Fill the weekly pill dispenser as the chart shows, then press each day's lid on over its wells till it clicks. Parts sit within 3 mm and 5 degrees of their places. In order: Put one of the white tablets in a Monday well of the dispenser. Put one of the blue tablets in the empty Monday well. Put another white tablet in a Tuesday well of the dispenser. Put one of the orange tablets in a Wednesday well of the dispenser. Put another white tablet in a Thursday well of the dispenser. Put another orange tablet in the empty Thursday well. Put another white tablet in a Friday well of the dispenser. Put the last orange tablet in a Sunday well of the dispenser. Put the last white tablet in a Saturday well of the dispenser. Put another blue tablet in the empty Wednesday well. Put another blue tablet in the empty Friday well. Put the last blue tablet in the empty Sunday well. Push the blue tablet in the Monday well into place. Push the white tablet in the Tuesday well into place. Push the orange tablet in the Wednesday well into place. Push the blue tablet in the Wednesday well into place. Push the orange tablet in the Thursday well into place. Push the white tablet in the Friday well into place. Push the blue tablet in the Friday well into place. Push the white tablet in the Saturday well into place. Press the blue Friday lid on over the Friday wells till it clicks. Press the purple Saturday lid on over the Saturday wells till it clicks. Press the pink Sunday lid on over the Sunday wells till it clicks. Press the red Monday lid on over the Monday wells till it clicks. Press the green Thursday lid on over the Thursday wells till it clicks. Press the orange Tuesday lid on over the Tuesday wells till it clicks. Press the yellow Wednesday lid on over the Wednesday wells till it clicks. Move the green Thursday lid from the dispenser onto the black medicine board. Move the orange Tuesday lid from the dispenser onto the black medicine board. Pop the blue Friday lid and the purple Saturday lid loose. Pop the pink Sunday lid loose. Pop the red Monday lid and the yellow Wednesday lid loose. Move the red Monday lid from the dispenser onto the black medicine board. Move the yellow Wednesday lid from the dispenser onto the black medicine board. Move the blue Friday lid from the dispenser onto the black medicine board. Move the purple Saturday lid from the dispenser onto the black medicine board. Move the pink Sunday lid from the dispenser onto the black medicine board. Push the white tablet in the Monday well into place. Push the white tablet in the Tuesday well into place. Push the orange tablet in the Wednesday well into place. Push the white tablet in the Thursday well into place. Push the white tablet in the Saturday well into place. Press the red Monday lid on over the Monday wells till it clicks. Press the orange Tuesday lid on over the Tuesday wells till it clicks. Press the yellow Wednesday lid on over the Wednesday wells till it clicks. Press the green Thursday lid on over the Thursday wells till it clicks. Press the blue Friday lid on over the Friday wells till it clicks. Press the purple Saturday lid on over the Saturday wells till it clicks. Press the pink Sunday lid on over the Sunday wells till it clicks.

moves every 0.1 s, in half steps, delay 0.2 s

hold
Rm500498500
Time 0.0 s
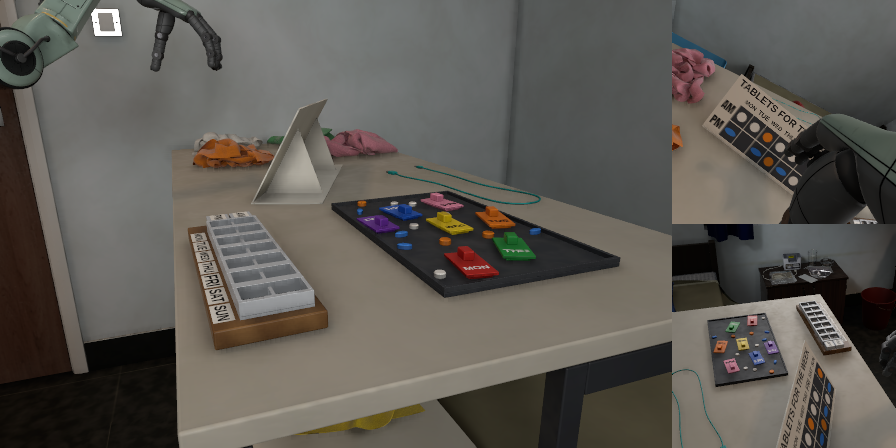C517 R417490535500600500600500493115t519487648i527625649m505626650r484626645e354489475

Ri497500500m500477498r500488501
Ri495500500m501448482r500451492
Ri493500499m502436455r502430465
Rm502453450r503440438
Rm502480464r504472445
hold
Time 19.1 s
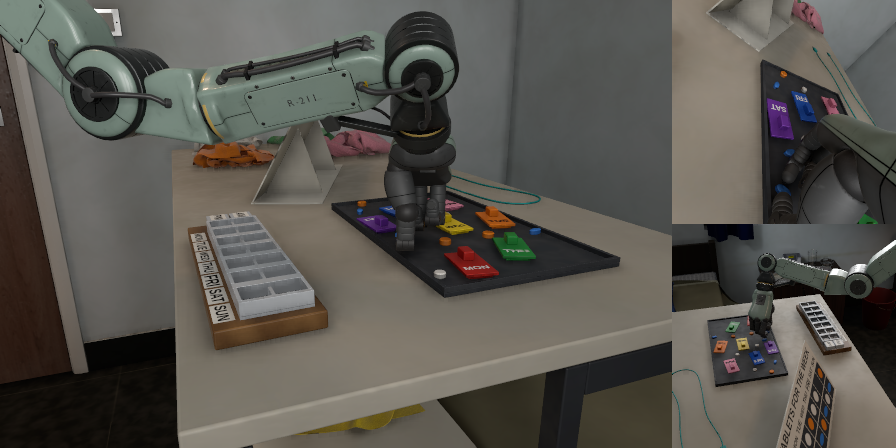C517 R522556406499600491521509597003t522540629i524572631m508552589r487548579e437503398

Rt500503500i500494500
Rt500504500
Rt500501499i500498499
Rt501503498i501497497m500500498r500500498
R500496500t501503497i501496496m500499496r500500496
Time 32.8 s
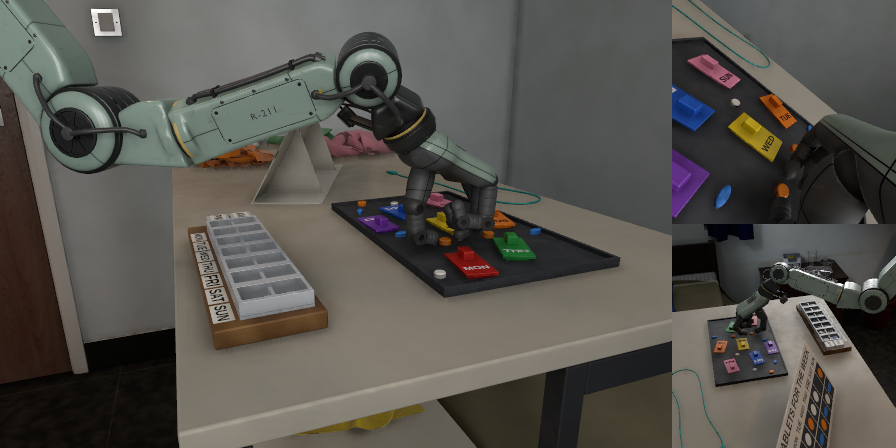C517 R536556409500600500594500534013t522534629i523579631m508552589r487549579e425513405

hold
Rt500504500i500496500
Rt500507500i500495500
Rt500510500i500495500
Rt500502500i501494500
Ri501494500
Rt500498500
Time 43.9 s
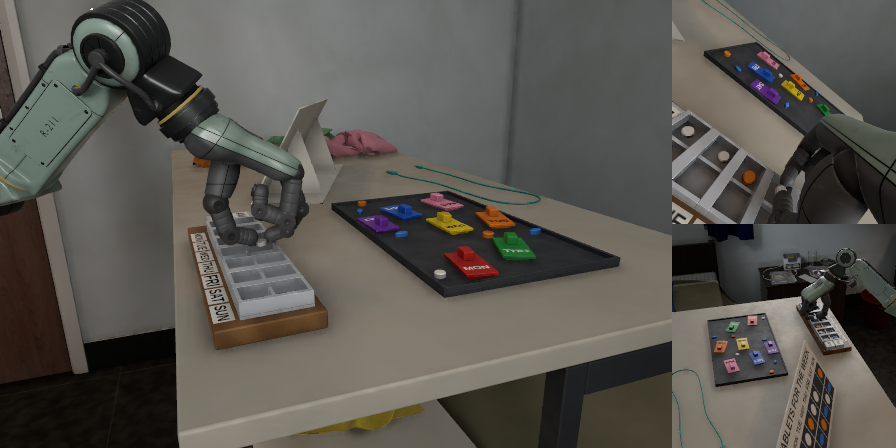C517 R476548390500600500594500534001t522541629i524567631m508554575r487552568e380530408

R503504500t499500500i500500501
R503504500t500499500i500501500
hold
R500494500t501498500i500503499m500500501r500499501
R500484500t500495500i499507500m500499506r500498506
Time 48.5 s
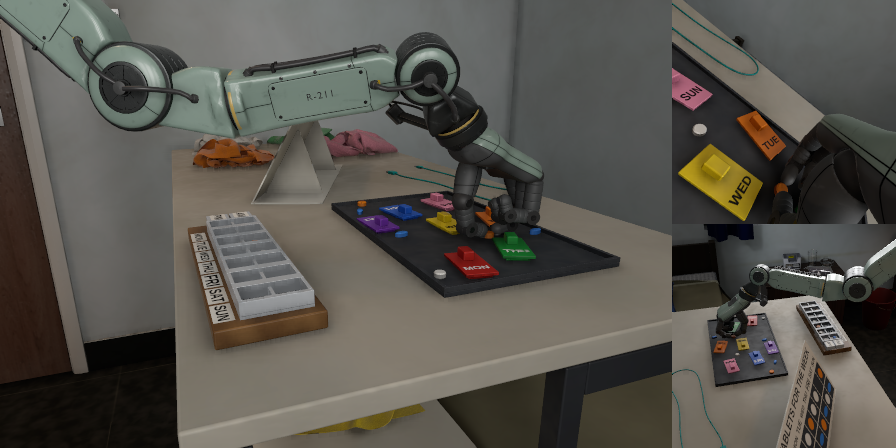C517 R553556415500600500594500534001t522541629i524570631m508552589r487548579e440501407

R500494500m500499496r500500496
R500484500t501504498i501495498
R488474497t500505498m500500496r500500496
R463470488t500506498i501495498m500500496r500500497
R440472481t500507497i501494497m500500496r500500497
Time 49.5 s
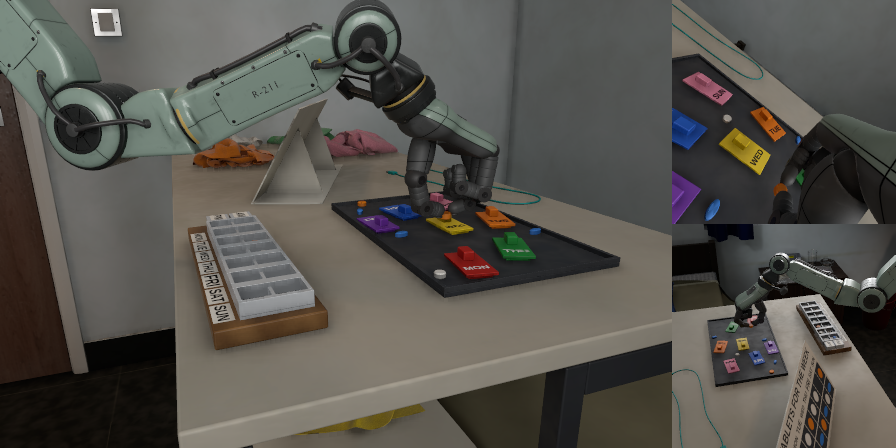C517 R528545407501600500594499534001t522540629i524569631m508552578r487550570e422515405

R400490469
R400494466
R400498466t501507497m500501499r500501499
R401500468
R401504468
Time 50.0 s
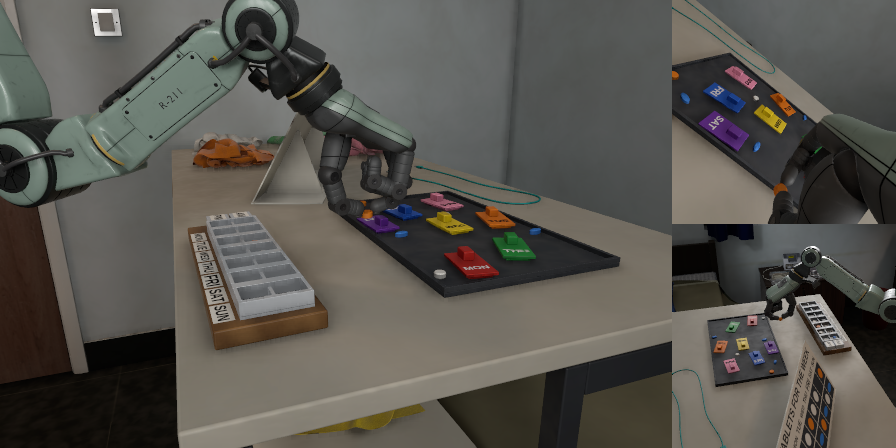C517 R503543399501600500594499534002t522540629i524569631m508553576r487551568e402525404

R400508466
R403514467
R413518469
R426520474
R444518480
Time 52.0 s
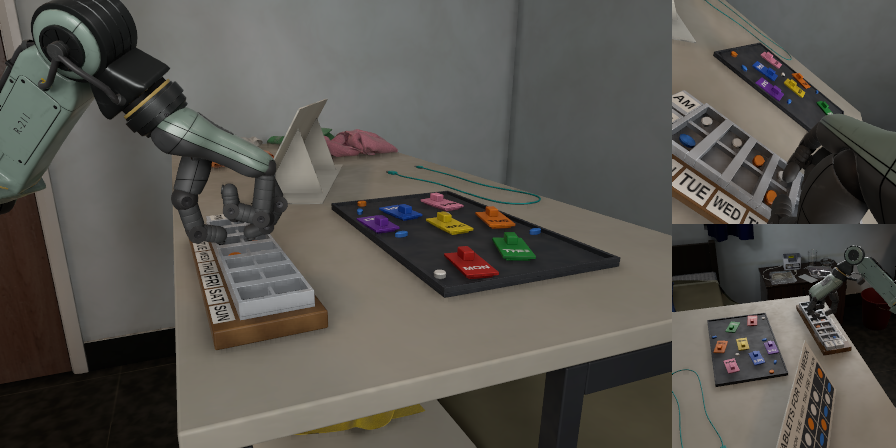C517 R473544390500600500594500534012t522533629i523578630m508551585r487548575e378530408

R582488560t500501500m500501504
R586490565r500500502
R586492565
R588494564
R588498564
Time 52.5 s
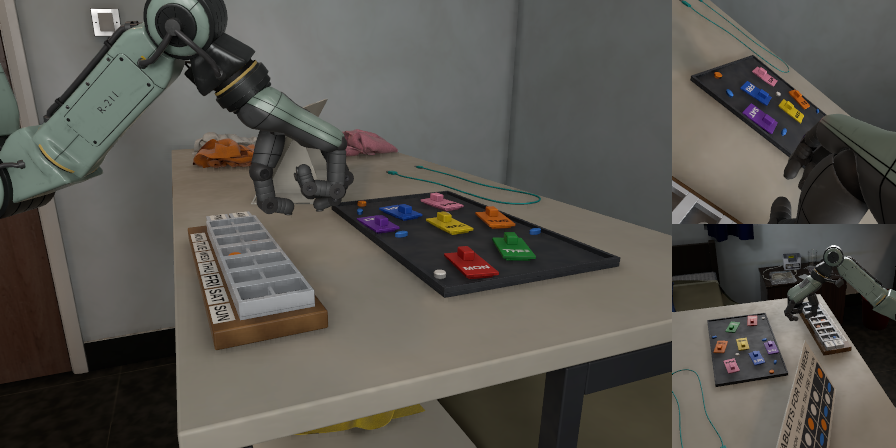C517 R495542407499600500594501534013t522534629i523579631m508552589r487548580e394527407

R587498566
R586500565
R588502564
R588504564
R586506562
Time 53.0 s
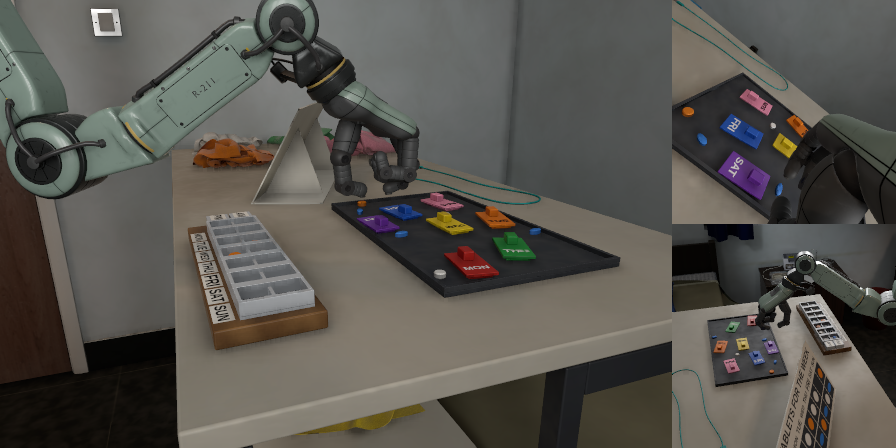C517 R517542423499600500594501534013t522534629i523579631m508552589r487548580e413520411

R584508562
R577512557
R565514548
R547514534
R530512519
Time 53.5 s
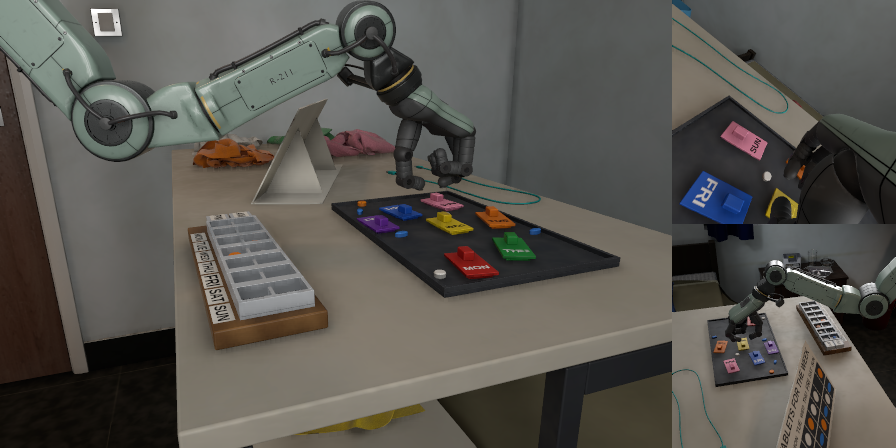C517 R540545440499600500594501534013t522534629i523579631m508552589r487548580e430510418

R513506507
hold
hold
hold
hold
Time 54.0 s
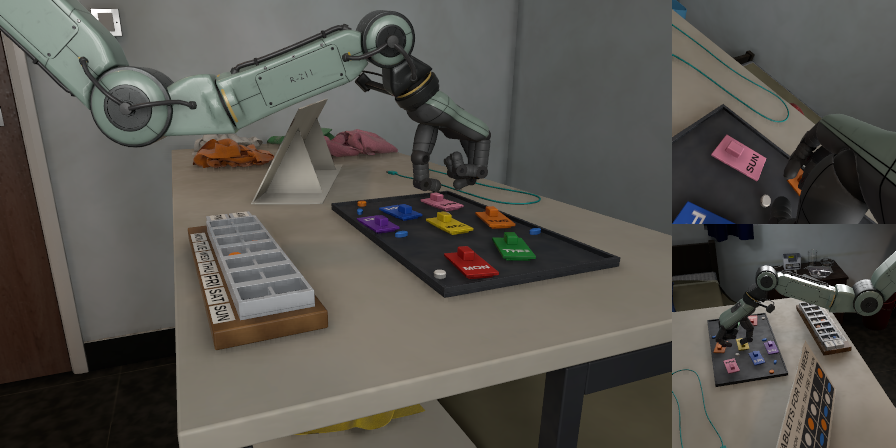C517 R543546442500600500594500534013t522534629i523579631m508552589r487548580e433508419

R503526500
R503548500
R501546502
R500530500
R498520501
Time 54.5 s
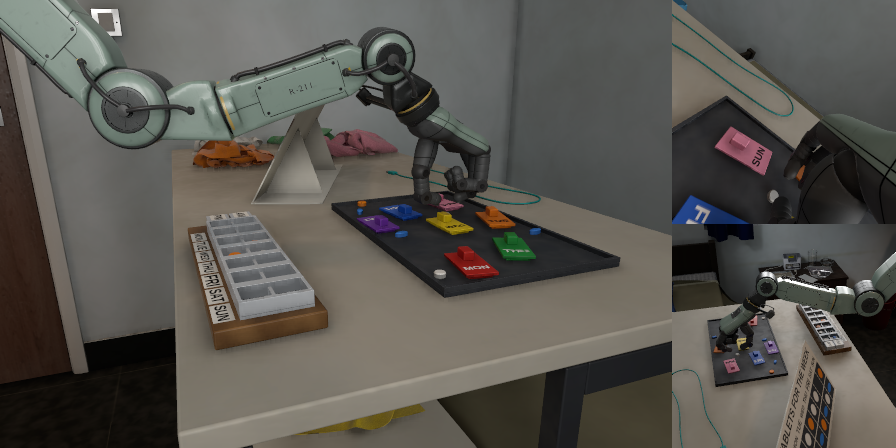C517 R544554442500600500594500534013t522534629i523579631m508552589r487548580e432508419

R500512500
hold
hold
hold
hold
Rt500503500i500496500
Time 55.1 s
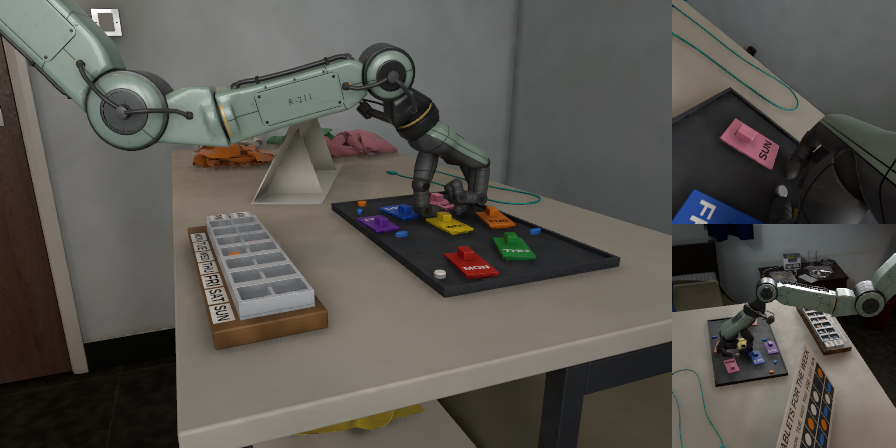C517 R544556442500600500594500534013t522534629i523579631m508552589r487548580e432509419

Rt500505500i500495500
Ri500495500
Ri501495500
Ri501495500
Rt500501500i501495500
Rt500502500
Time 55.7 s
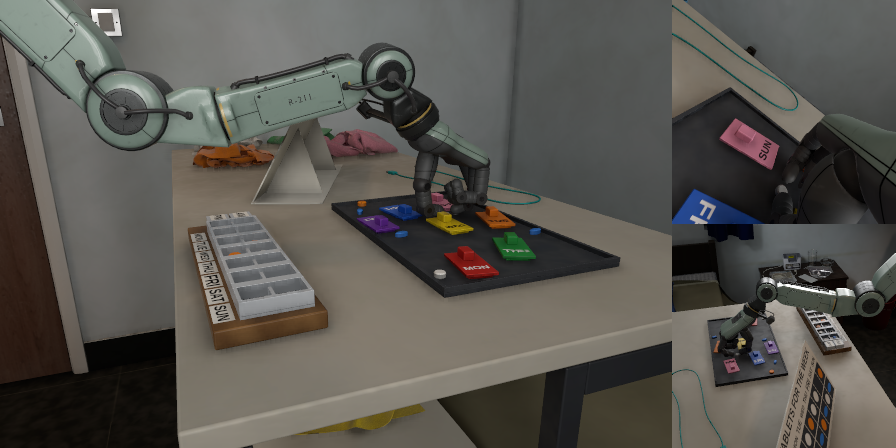C517 R543556442500600500594500534003t522539629i524571631m508552589r487548580e432509419

Rt500503500i500498500
Rt500504500
Rt500500499
Rt500501498i500497498m500500499r500500499
Rt501502498i501496498m500500496r500500497
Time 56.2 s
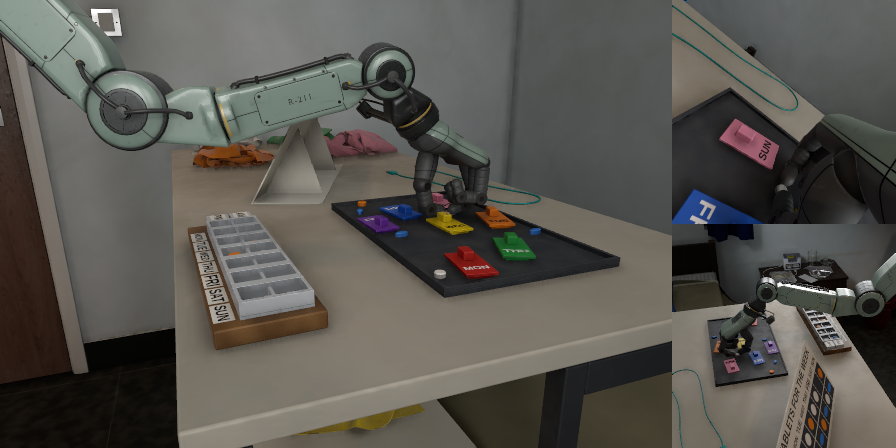C517 R543556442500600500594500534000t522542629i525569631m508552589r487548580e432509419

R500494500t501504499r500500496
R499484498i501496499m500500496
R490474490t500505498i500495498m500500496r500500497
R472472474t500506497m500500496r500500497
R452474454t500507497i501494497m500500496r500500497
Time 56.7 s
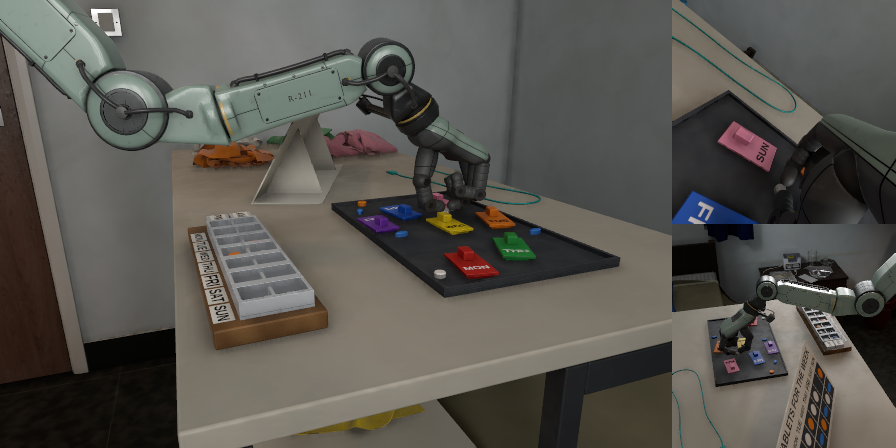C517 R543553441500600500594500534000t522541629i525568631m508553584r487548575e431509419

R438476439m500500496r500501497
R430478430m500500496r500501497
R428482427
R427484425m500501497r500501497
R427486425
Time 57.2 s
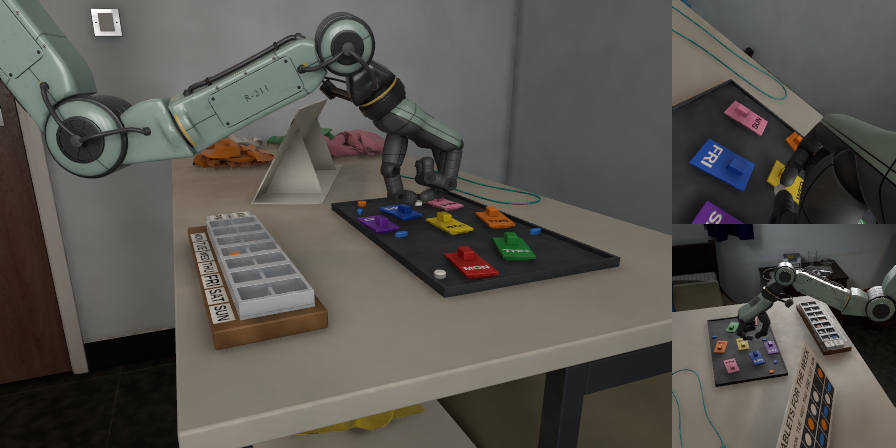C517 R526546425501600500594499534000t522541629i525568631m508553578r487549571e417518412

R425490424
R425492427r500502499
R424494425
R425496424
R427500425
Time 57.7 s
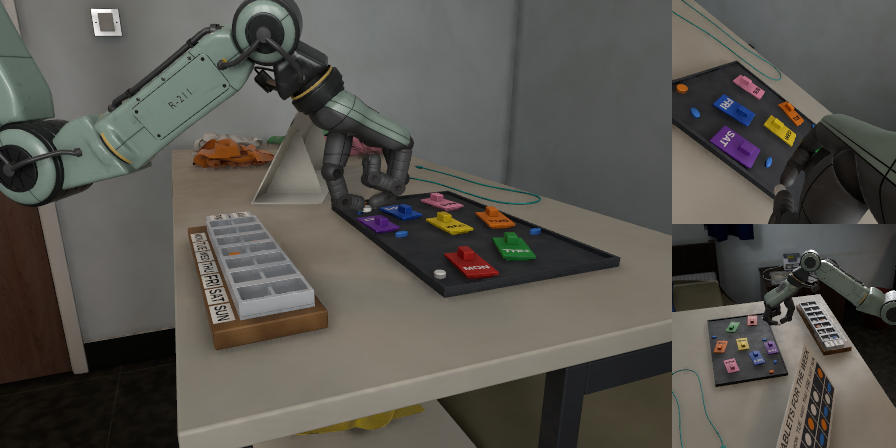C517 R505543405501600500594499534000t522541629i525568631m508554576r487552568e402525406

R427504425
R429510428
R434516435
R448520449
R465522464
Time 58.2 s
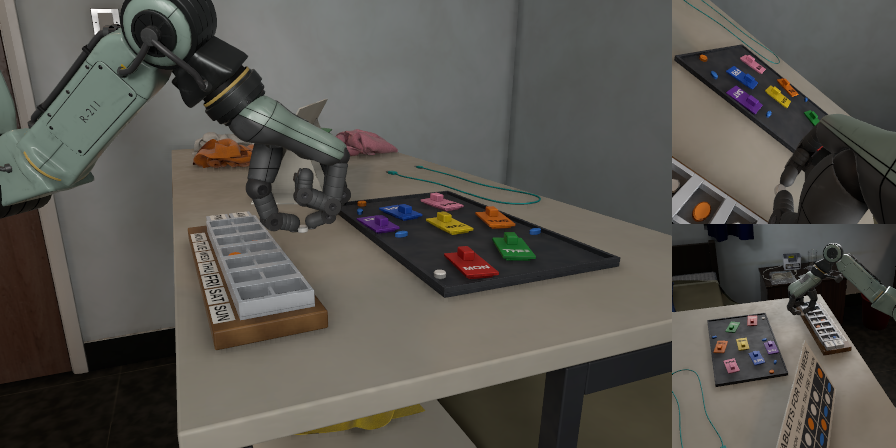C517 R485545386501600500594499534000t522541629i525568631m508554576r487552568e389528403

R480518478
R493508491
hold
R500500500
hold
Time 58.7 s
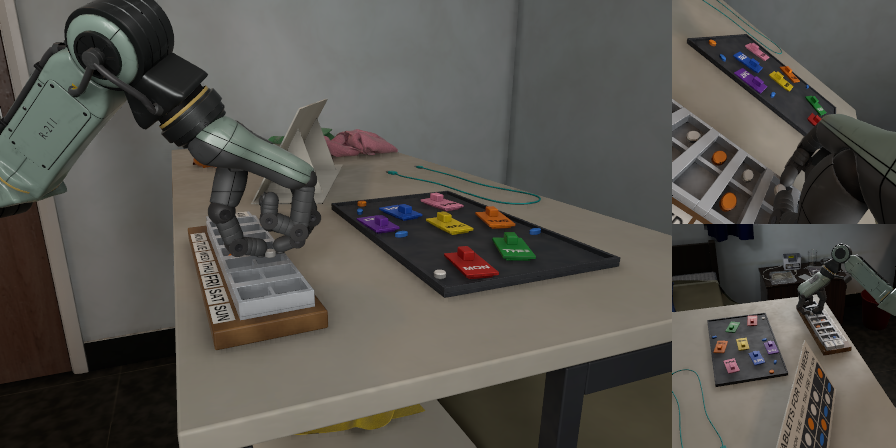C517 R480548380500600500594500534000t522541629i525568631m508554576r487552568e386529403

R500502500t501503499i501497499
R502504499t499500500i500499500
R502504499t500499500i500501500
R500502500t500499500
R500496500t501498500i500502500
R500484500t500496500i499506500m500499506r500498505
R505476514t500493500i498509499m500498509r500499506
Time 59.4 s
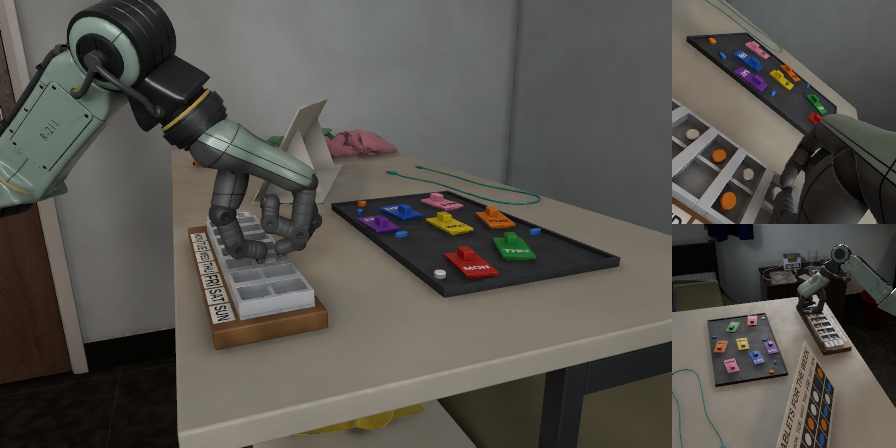C517 R480549380500600500594500534001t522541629i525568631m508554576r487552568e386529403

R514474537502500503500t500493500i499509499m500498509r500499506
R522478564505500504500t500497500m500500507r500499506
R530484581505500504500i500502500m499501505r500498505
R534490593506500505500r500498504
R535492597506500505500
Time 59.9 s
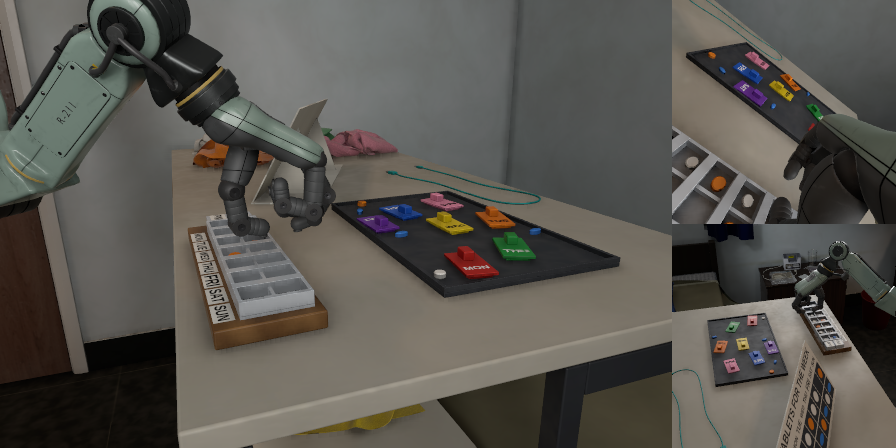C517 R485543393498600503594501534013t522534629i523579630m508552588r487549577e390528404

R535494597505500504500m500500501r500500501
R535496597505500504500r500500501
R533498598506500505500
R535500597508500504500
R535502597508500504500
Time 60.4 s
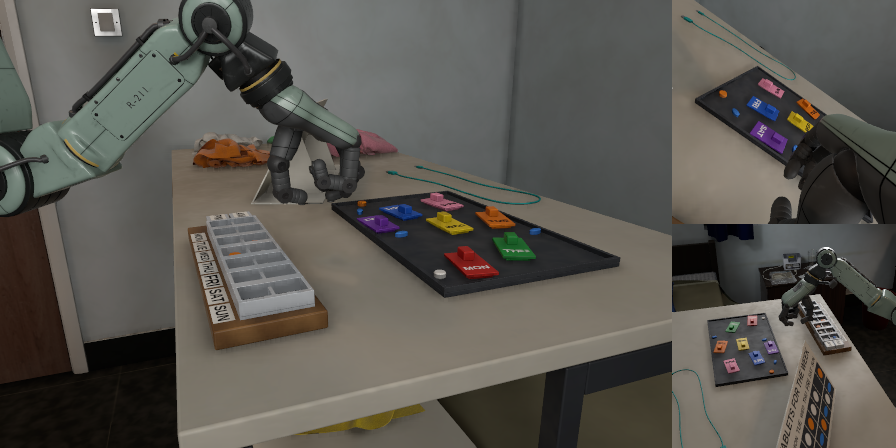C517 R494541420492599507594505534013t522534629i523579630m508552590r487548580e398526410

R535502597506500505500
R534504595505500504500
R534506595507502502500
R533510591507502502500
R531512582505500504500
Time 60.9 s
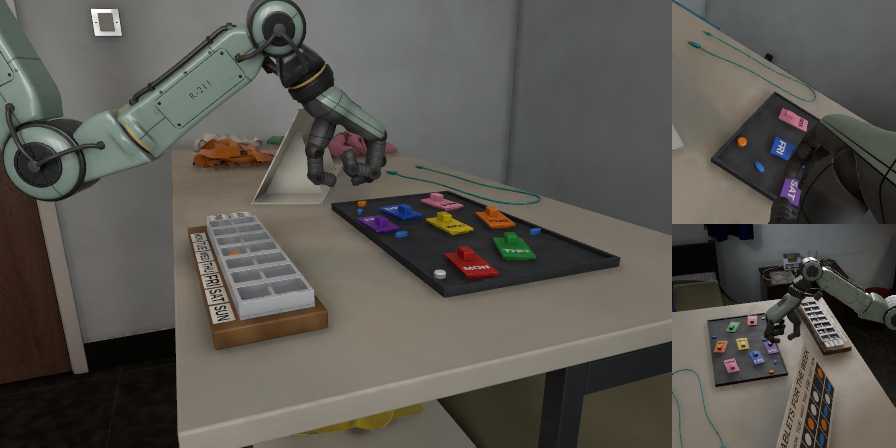C517 R504543447488598513594508534013t522534629i523579630m508552590r487548580e408523417

R524514567505500504500
R518514546
R510510525504500499500
R505504509
hold
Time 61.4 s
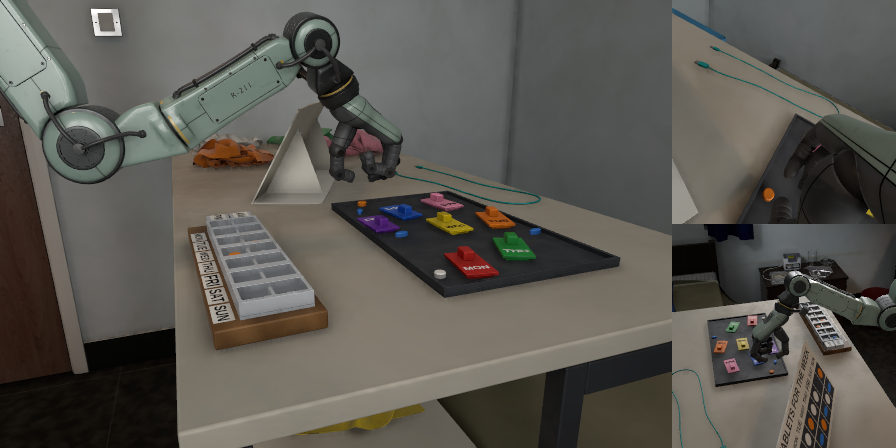C517 R510546463485598516594509534013t522534629i523579630m508552590r487548580e414520423

hold
R500500500
R500512500
R501534502498502501500
R500546503
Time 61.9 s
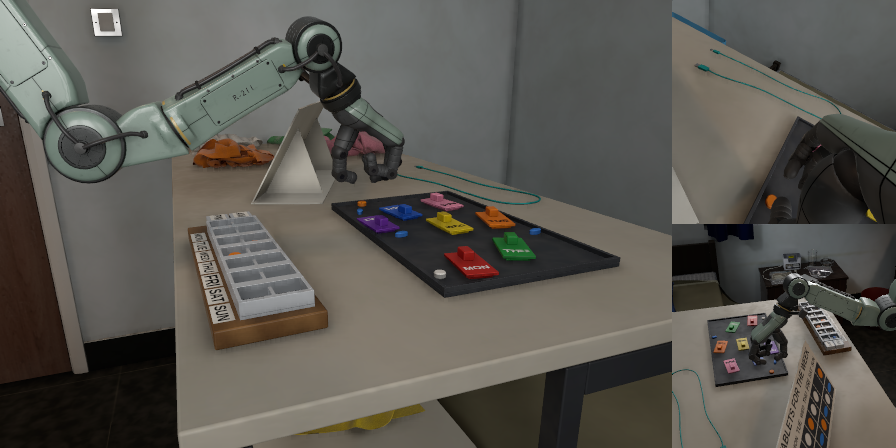C517 R510546464485597517594508534013t522534629i523579630m508552590r487548580e413520422

R501538502
R500524500
R499514498
R499508498
R500504500
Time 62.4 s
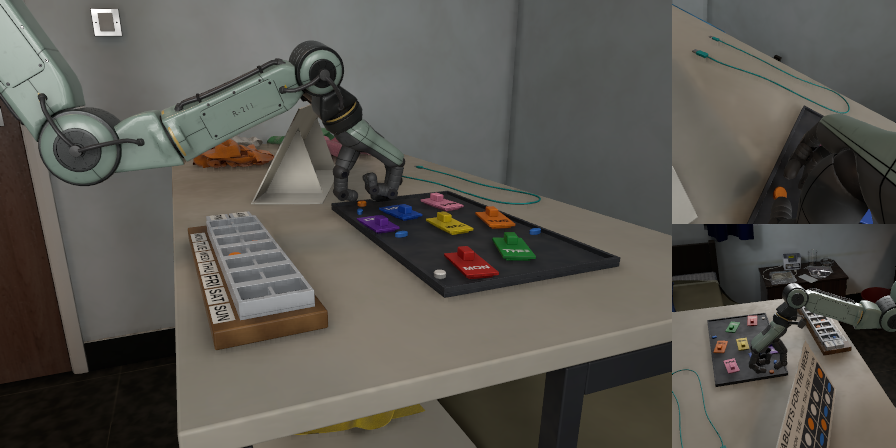C517 R510556464484597516594509533013t522534629i523579630m508552590r487548580e411521422

hold
hold
hold
Rt500503500i500497500
Rt500507500i500493500
Rt500509500
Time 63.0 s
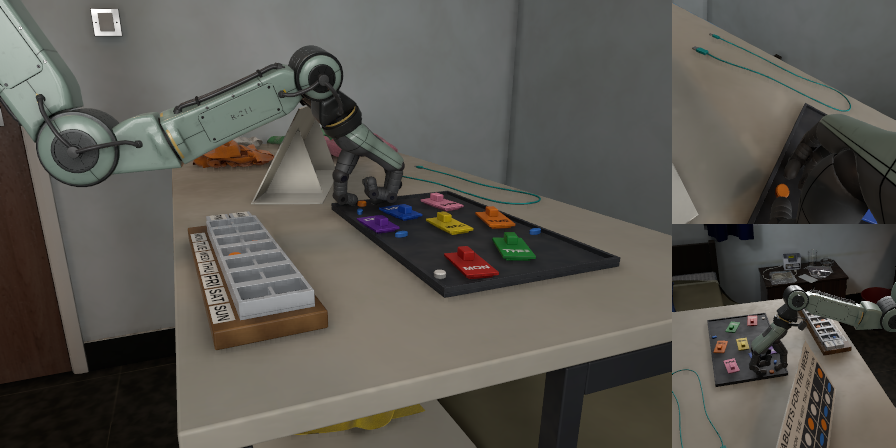C517 R510556464485597517594509533012t522535629i523578630m508552590r487548580e411521422

Rt501502500i501495500
Ri501495500
Rt500499500
Rt500501500
Rt500504500
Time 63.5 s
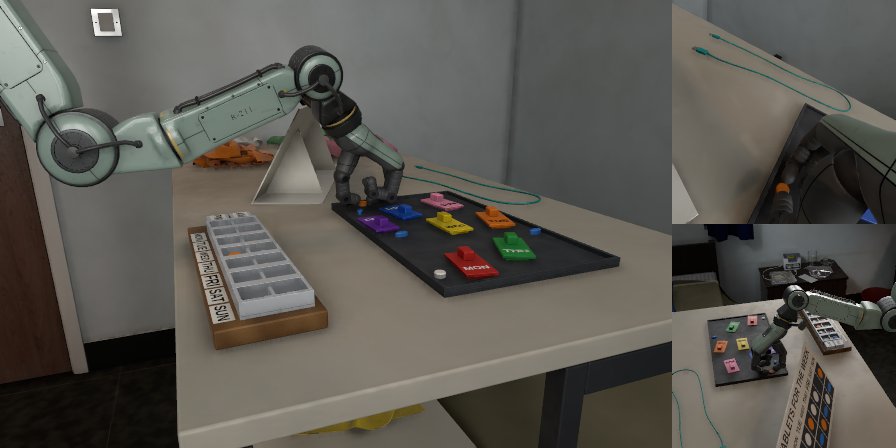C517 R510556464485597517594509533002t522540629i525569631m508552590r487548580e411521422

Rt500501499i500498499
R500500500t500503498i500496498m500500497r500500497
R500494500m500500496r500500496
R500482500t501505498i501495498
R498474484m500500496r500500496
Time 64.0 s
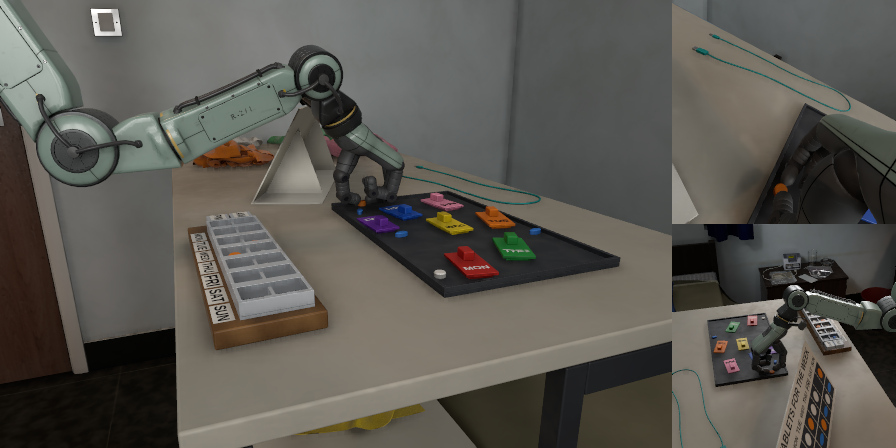C517 R510556464485597516594509533002t522540629i524569630m508552587r487548577e411521422

R494474456502500499500m500500496
R490476429500500497500t500503498i500497499m500500496r500500497
R489478407m500500496r500501497
R489480395502500499500t500504498
R488482390502498499500t501505498i501496498m500501497r500501498
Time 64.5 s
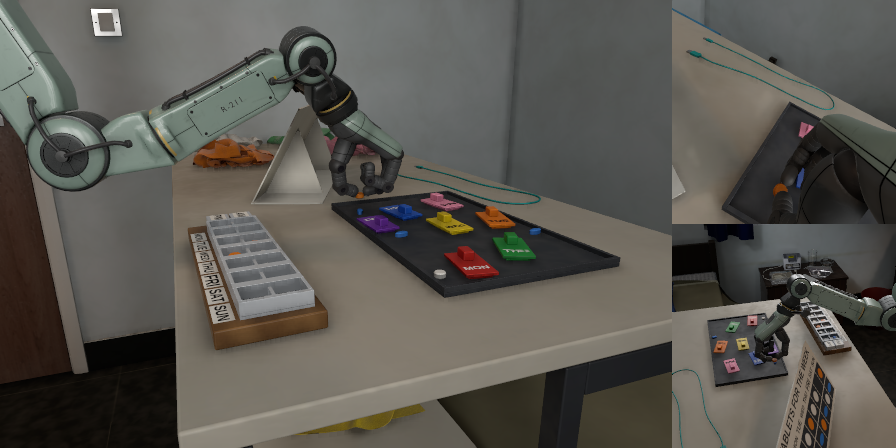C517 R508548447487598517594507533001t522540629i524568631m508552580r487549572e409522417

R486484391i501495498m500501497r500501498
R486486391500500500500t501506498i501495497r500501498
R485488390500500497500i501494497m500501498r500501498
R485490390t500506497r500501498
R484492391500500500500
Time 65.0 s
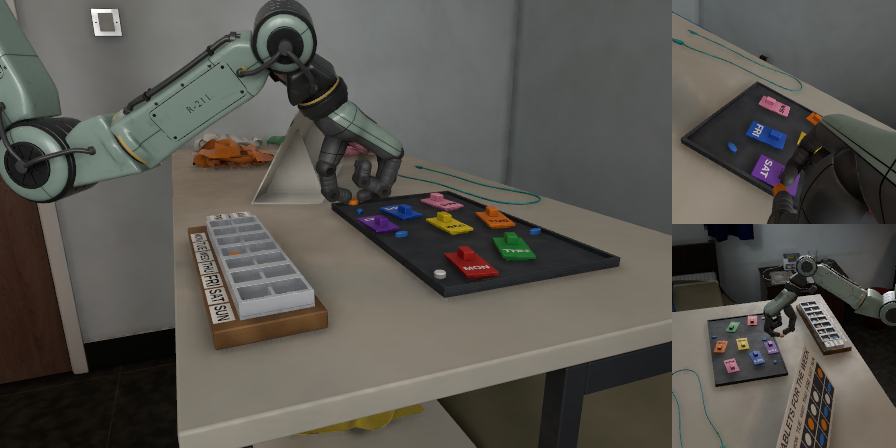C517 R504544416489598518594504534002t523540629i524568631m508554577r487551569e406523407

R482494389500500500500
R481496391500500497500t500505498i501495498m500500499r500501499
R479498392i501495497
R475500393499500498500
R472502392
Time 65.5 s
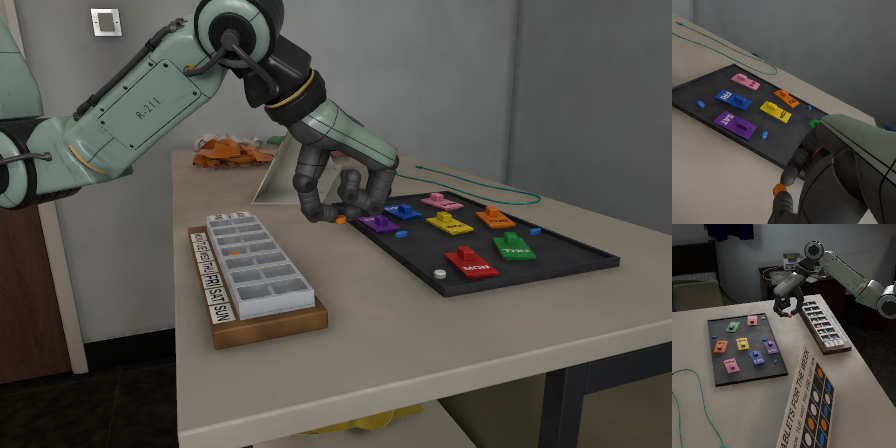C517 R498543386491598519594502534002t522540629i524568631m508554576r487552567e406522396

R469510398500500500500
R466514410500500497500
R464518431
R466520456
R477516477
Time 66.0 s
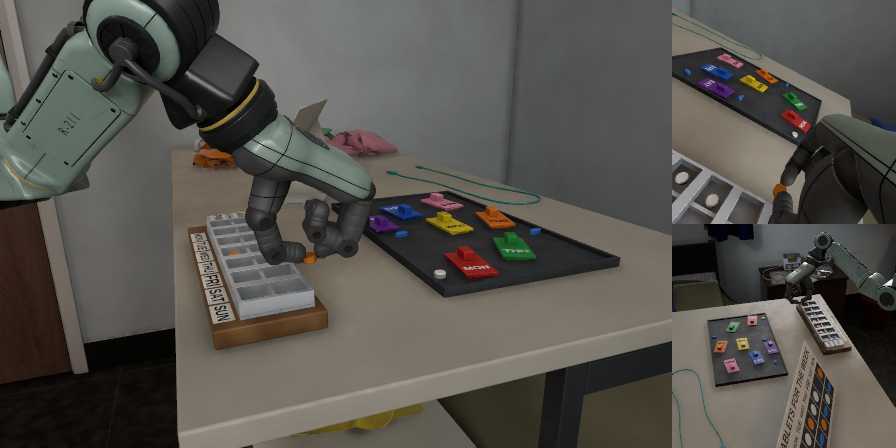C517 R490546363493598520594500534002t522540629i524568631m508554575r487552567e403521386

R491508492t501503498i501497498m500500501r500499501
Ri501498499m500499503r500499503
R500500500500500500500i500498499m500499504r500498504
Rt500503499m500499504
hold
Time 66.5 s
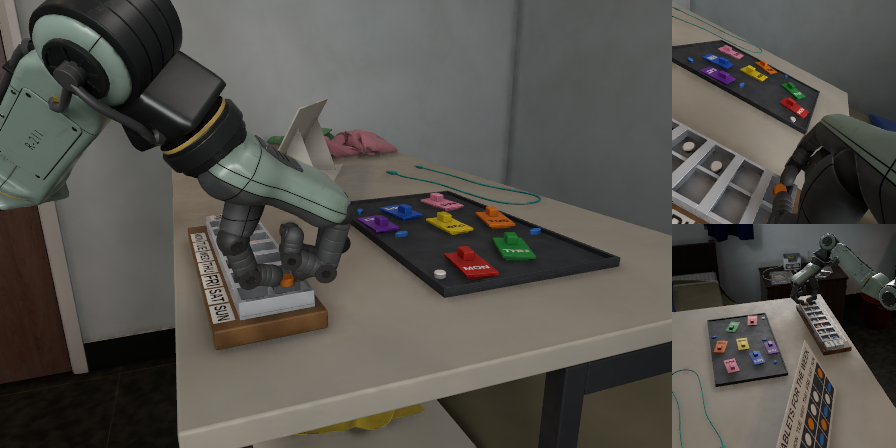C517 R487548360493598520594500534002t522540629i525569631m508553578r487551570e401521386

R501500502t500501499i500498499m500500501
R503504500t501500500i501500500m500500498r500501499
Rt500499500i500501500
Rt500499500
R500494500t500498500i500503500m500500501r500500501
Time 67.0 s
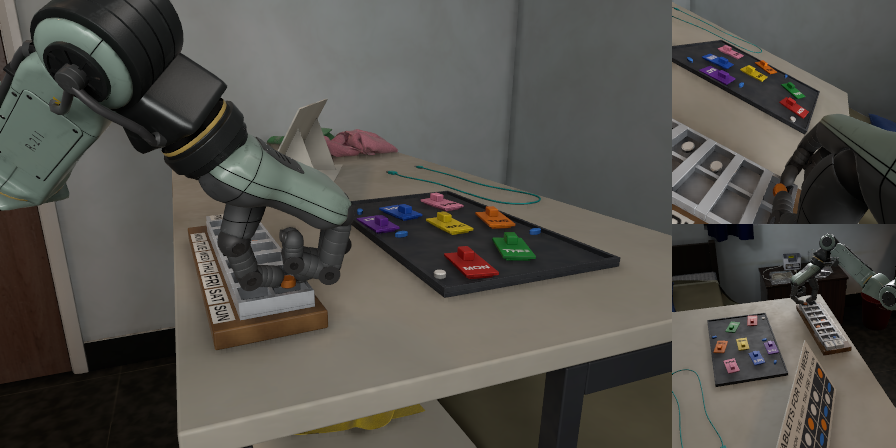C517 R487549360493598520594500534002t523540629i525569631m508553579r487551570e402521386

R500482500t500495500i499507500m500500506r500498505
R512476509500506500500t500496500m500500507r500499506
R533478523501516502500t500498500m500500507r500499506
R552482538503526500500m500500505r500499505
R564486546503532500500
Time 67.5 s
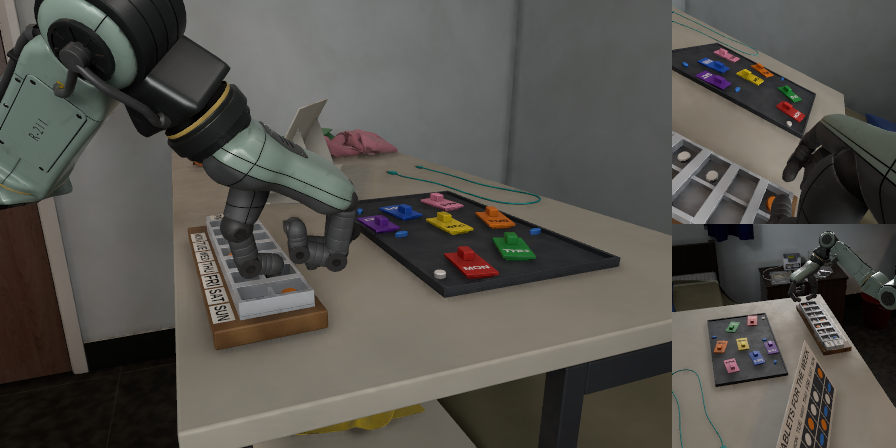C517 R492544363494598521597500526010t522536629i524576631m508553586r487549577e403521386

R569490550503534500500m500500502
R572492550504536499500m500500502
R572496550504536499500
R572496550503536498500
R572498553503536498500
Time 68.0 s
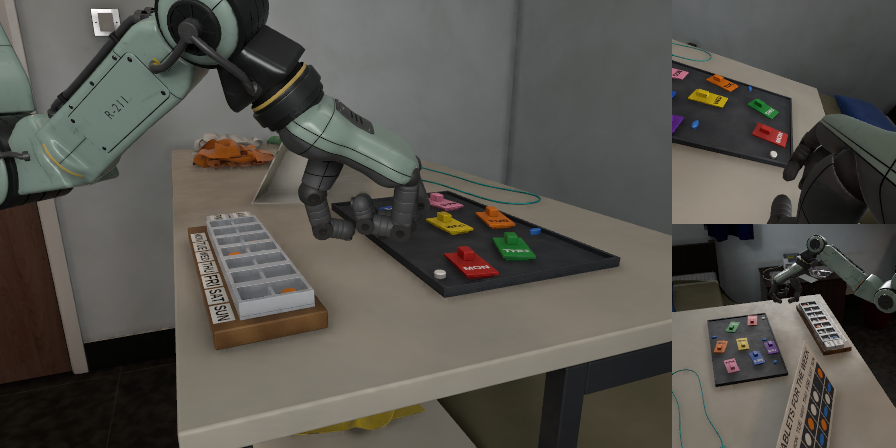C517 R510542376500597525600501496010t522536629i524576631m508552589r487548579e409520393

R572498553503536498500
R573500552503536498500
R573502552503536498500
R571502552500536497500
R571502552500536497500
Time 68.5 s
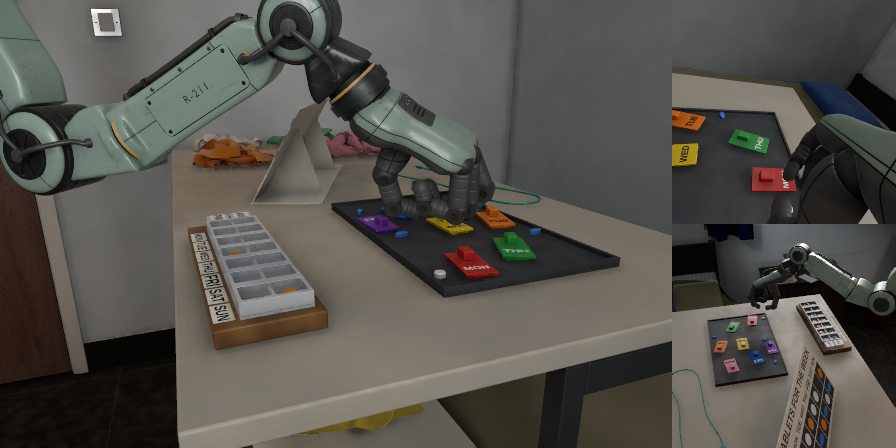C517 R531542390510596527593501463010t522536629i524576631m508552590r487548579e417518401

R572502553502536496500
R572504553502536496500
R572508553502538496500
R572508553502538496500
R569510550500534497500
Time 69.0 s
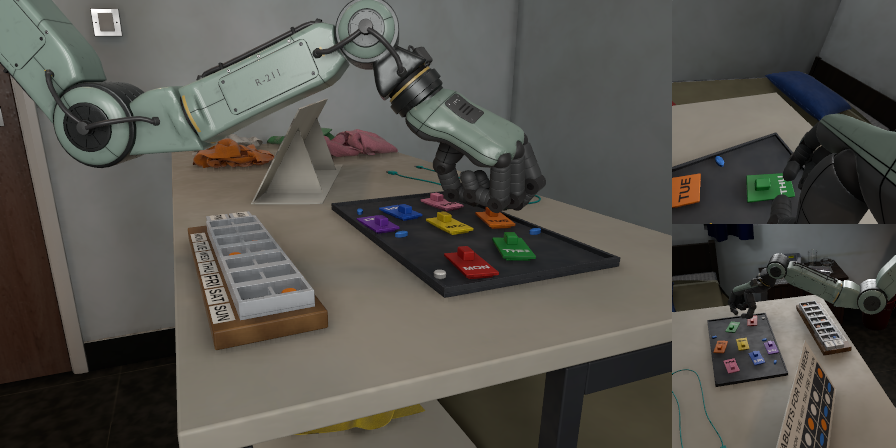C517 R553543406522595523573500431010t522536629i524576631m508552590r487548579e430510411

R564510546500532497500
R554512539500528497500
R541512529500522497500
R528512519500516497500
R513506510
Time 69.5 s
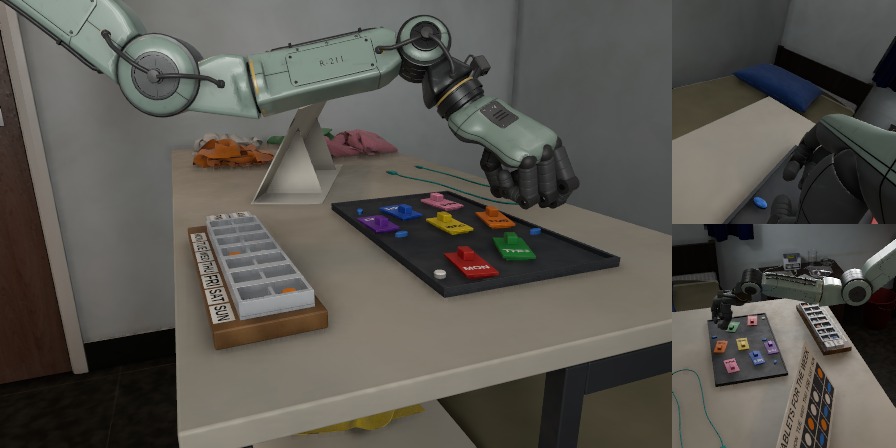C517 R567546415528594518554500416010t522536629i524576631m508552590r487548579e446496420

R503500500500502500500
R499500498
hold
R494496499500496500500t500498500i500502500
R481482495498490504500
